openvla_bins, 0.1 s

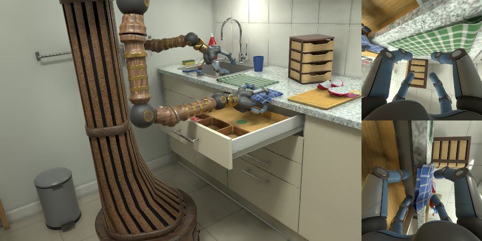R 420 -117 1656, 85 -9 53, 42 -49 -76, 91, tips 0 -56 178, 55 0 178, 0 55 178, -55 0 178. L 295 -326 1899, 82 55 16, -41 37 83, 72, tips 0 46 179, 46 0 179, 0 -46 179, -46 0 179. Base. Camera 1413, -8 -93 -35

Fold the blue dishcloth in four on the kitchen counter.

128 127 127 128 128 128 112 128 128 128 129 128 128 128 129 128 127 128 128 128 128 128 128 128 128 94 128 128 128 128 128 128 128 128 128 128 128 128 128 128 128
